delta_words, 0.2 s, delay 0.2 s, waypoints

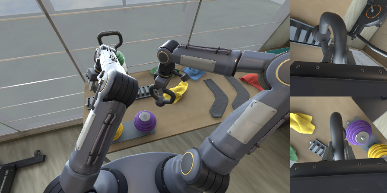R 86 485 393, 0 100 -1, -49 0 -87, 25. L -291 532 454, -49 83 -25, -61 -54 -58, 25. Base. Camera 756, 0 80 60, 100 0 0

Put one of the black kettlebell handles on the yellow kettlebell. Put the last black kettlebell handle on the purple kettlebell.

R left 40 up 40 near 30 ccw 31 close 23 L right 40 up 30 near 70 ccw 32 close 24 B500500500
